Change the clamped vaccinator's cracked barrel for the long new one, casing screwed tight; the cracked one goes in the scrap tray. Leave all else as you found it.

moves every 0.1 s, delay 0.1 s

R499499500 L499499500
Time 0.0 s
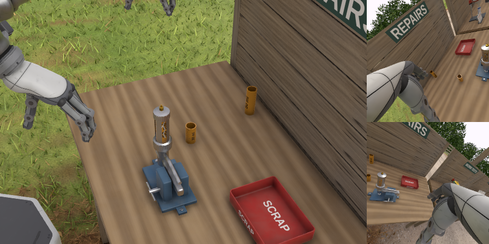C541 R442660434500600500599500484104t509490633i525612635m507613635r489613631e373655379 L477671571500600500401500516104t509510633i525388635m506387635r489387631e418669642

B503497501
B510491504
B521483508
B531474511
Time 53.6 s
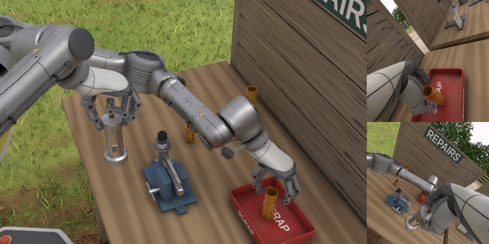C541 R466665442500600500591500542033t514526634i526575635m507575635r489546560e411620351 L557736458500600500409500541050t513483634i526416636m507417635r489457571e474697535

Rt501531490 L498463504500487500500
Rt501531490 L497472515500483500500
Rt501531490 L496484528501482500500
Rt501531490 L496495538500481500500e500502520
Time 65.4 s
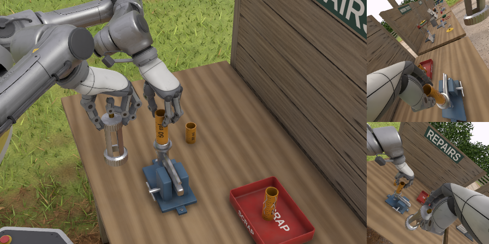C541 R466665443500600500591500542033t514526634i526575635m507575635r489546560e411621351 L489706494500600500423500564027t514474635i526431636m506432635r489453560e458680596

Rt501531490 Lt500501500
Rt501531490 Li500499500m500499500
Rt501531490 Lt500502500i500497500m500497500
Rt501531490 Lt499505500i500492500m500492500r500501503
Rt501531490 Lt499507500i500489500m500490500r500501505
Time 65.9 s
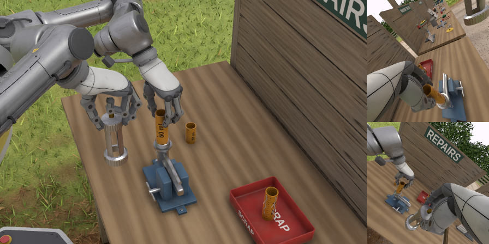C541 R466665443500600500591500542033t514526634i526575635m507575635r489546560e411621351 L489706494500600500423500564031t514476635i526429636m506429635r489453560e458680596

Rt501531490 Lt499506500i499490500m501490500r500501506
Rt501531490 Lt500503500r500501506
Rt501531490 Lt500500499r500502505
Rt501531490 Lr500502504
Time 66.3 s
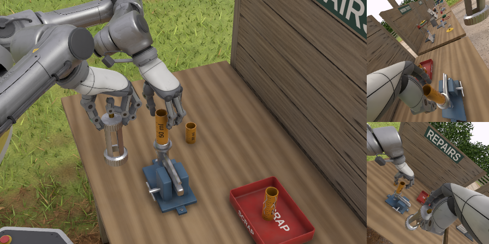C541 R466665443500600500591500542033t514526634i526575635m507575635r489546560e411621351 L489706494500600500423500564048t513482634i525417636m507418635r489455568e458680596

Rt501531490
Rt501531490 L499498500
Rt501531490 L499489500
Rt501531490 L499478501
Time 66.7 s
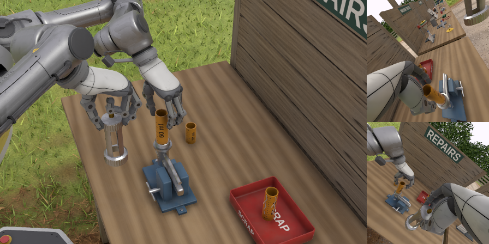C541 R466665443500600500591500542033t514526634i526575635m507575635r489546560e411621351 L489705494500600500423500563048t513481634i525417636m507417635r489457571e458679595

Rt501531490 L499465503500499500500
R499499501t501531490 L499458508
R502499510t501531490 L502467524500498500500
R507499522t501531490 L504482541500498500500
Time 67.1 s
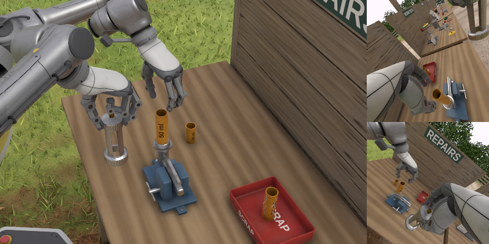C541 R466665443500600500591500542033t514526634i526575635m507575635r489546560e411621351 L489691496500600500422500563048t513481634i525417636m507417635r489457571e457671596

R512500535500499500500t501531490 L506492552500498500500
R515500542500498500500t501531490 L506495554500498500500
R517501544t501531490e531488538 L506495552500498500500
R517501544500498499500t501531490e529488541 L506495551500498500500
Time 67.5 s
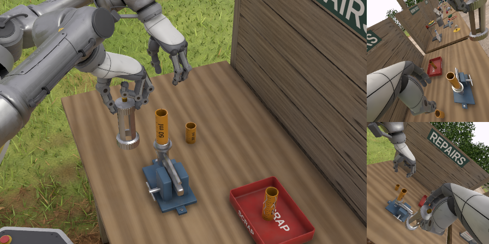C541 R474665460500600500590501544033t514526634i526575635m507575635r489546560e426615366 L493687521500600500420500560048t513481634i525417636m507417635r489457571e440667613

R516500545t501531490e529491542 L505495551500498500500
R517500546501498499500t501531490e528494543 L505494551500498500500
R517500546t501531490 L505495551501497500500
R517500544501498499500t501531490 L506495550501497500500
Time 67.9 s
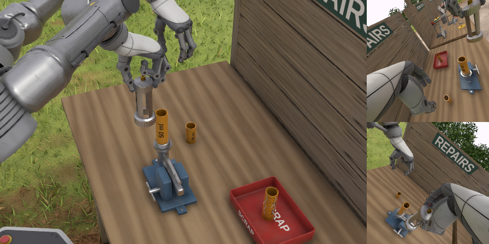C541 R482666480500600500589500547033t514526634i526575635m507575635r489546560e437612384 L496686543500600499418500557048t513481634i525417636m507417635r489457571e423663623

R515504539t501531490 L506495547
R513508532501498499500t501531490 L505495544500498500500
R508513519t501531490 L503495535
R502517506t501531490e507505509 L502496525
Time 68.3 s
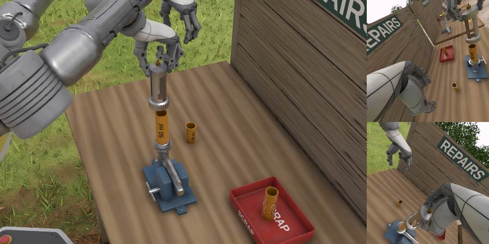C541 R488670495500600500587500549033t514526634i526575635m507575635r489546560e445614397 L499684563500600499416500555048t513481634i525417636m507417635r489457571e411660628

R499512499t501531490e503503502 L500497513501499500500
R498503498500499500500t501531490e502502501
Rt501531490
Rt501531490
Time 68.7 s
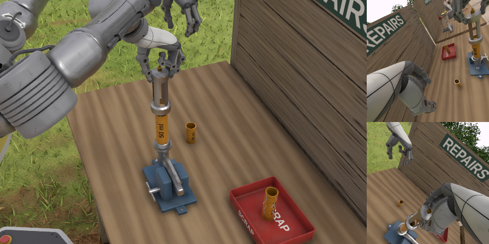C541 R488673495500600500587500550033t514526634i526575635m507575635r489546560e446614397 L499684566500600500416500554048t513481634i525417636m507417635r489457571e409659628

Rt501531490
Rt501531490
R499499498t501531490 L499499498
R499499497t501531490
Rt501531490 L499499498
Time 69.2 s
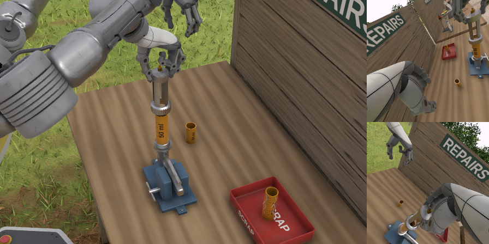C541 R488673494500600500587500550033t514526634i526575635m507575635r489546560e446614397 L499684566500600500416500554048t513481634i525417636m507417635r489457571e409659628

Rt501531490
Rt501531490
Rt501531490
R499501499t501531490
R499507498t501531490
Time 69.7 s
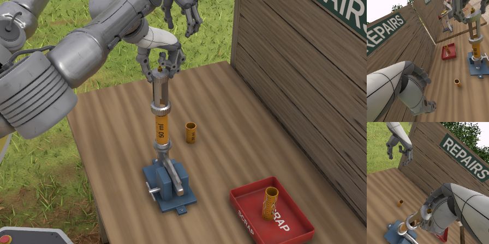C541 R488673494500600500587500550033t514526634i526575635m507575635r489546560e446614397 L500684566500600500416500554048t513481634i525417636m507417635r489457571e409659628

R499512497t501531490
R499515498t501531490
R498517499t501531490
R498519499t501531490
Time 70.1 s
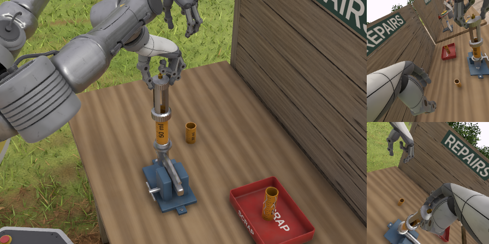C541 R488680494500600500587500550033t514526634i526575635m507575635r489546560e447616397 L500684566500600500416500554048t513481634i525417636m507417635r489457571e410659628

R499521499t501531490
R499524499t501531490
R499524499t501531490e506507504
R498522499t501531490
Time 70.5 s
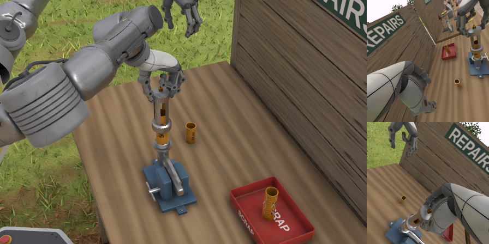C541 R488690494500600500587500550033t514526634i526575635m507575635r489546560e450620398 L500684566500600500416500554048t513481634i525417636m507417635r489457571e409659628

R498517499500499500500t501531490
R499513499500495500500t502531490
R499509498500490499500t502531490
R499507498501485500500t502531490
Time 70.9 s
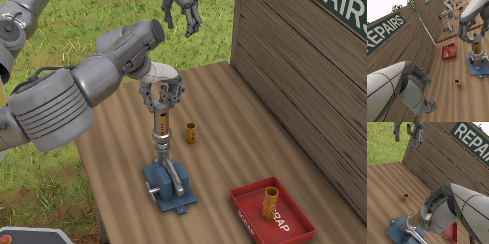C541 R488697494500600500583500556033t514526634i526575635m507575635r489546560e452623397 L500684566500600500416500554048t513481634i525417636m507417635r489457571e409659628

R499506499501482500500t502531490
R500505499500482500500t502531490
R500504499500483500500t502531490
R499504499501484500500t502531490
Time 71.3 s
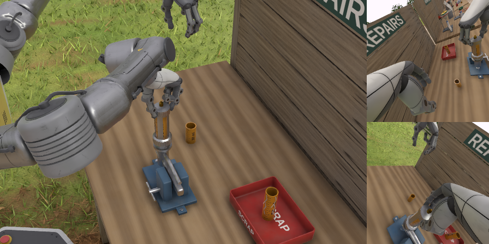C541 R488699494500600500565500576033t514526634i526575635m507575635r489546560e455632391 L500684566500600500416500554048t513481634i525417636m507417635r489457571e409659628

R498504499501488500500t502531490
R499503499t502531490
R499503499t502531490
Rt502531490
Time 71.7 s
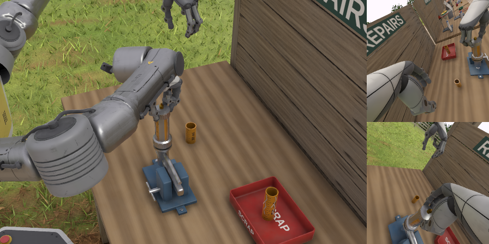C541 R488701494500600500557499582033t514526634i526575635m507575635r489546560e457637389 L500684566500600500416500554048t513481634i525417636m507417635r489457571e409659628

Rt502531490
Rt502532490
Rt502532490
R499499499500503500500t502532490e499494504
R498499500500511500500t502531490
R498499500500523500500t502531490
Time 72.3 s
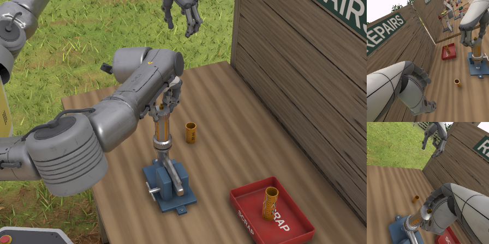C541 R488701494500600500560500580033t514526634i526575635m507575635r489546560e456634391 L500684566500600500416500554048t513481634i525417636m507417635r489457571e409659628

R498499500500537500500t502531490i497484496
R498499500499546500500t502532489
R498499500499551500500t502532489
R498499500500553499500t502532489i498483495e491474558
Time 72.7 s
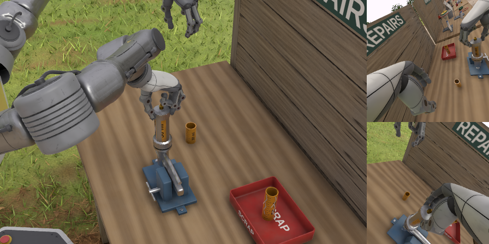C541 R488701494499600500590500544033t514526634i525576635m507575635r489546560e452622401 L499684566500600500416500554048t513481634i525417636m507417635r489457571e409659628

R498499500499553499500t502532489
R498499500499552500500t502532489
R499499500499552500500t502532489
R499499500499553500500t502532489e499507551
